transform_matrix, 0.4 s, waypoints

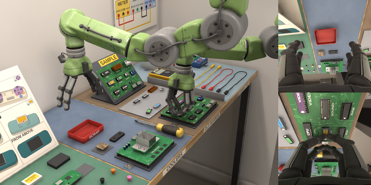R 326 42 44, -1 14 -99, -99 -12 -1, 0, tips 18 -4 146, 18 13 146, -18 6 146, -18 -5 146. L 528 330 151, 0 0 -100, 0 -100 0, 126, tips 18 74 147, 18 -74 147, -18 -74 147, -18 74 147. Base. Camera -306 954 647, 61 -67 -43, -75 -66 -3
right matrix: 0.121 -0.993 -0.007 0.326 -0.983 -0.120 0.138 0.042 -0.138 -0.010 -0.990 0.044; gripper: 0.000; thumb: 0.018 -0.004 0.146; index: 0.018 0.013 0.146; middle: -0.018 0.006 0.146; ring: -0.018 -0.005 0.146
left matrix: 1.000 0.001 0.000 0.528 0.001 -1.000 0.001 0.330 0.000 -0.001 -1.000 0.151; gripper: 0.126; thumb: 0.018 0.074 0.147; index: 0.018 -0.074 0.147; middle: -0.018 -0.074 0.147; ring: -0.018 0.074 0.147
base: 0.000 0.000 0.000

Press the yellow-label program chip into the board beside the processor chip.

right matrix: 0.119 -0.993 -0.017 0.323 -0.983 -0.121 0.141 0.040 -0.142 0.000 -0.990 0.028; thumb: 0.018 0.007 0.141; index: 0.018 -0.005 0.139; middle: -0.018 -0.009 0.138; ring: -0.018 0.009 0.138
left matrix: 1.000 0.001 -0.001 0.529 0.001 -1.000 0.000 0.330 -0.001 0.000 -1.000 0.150
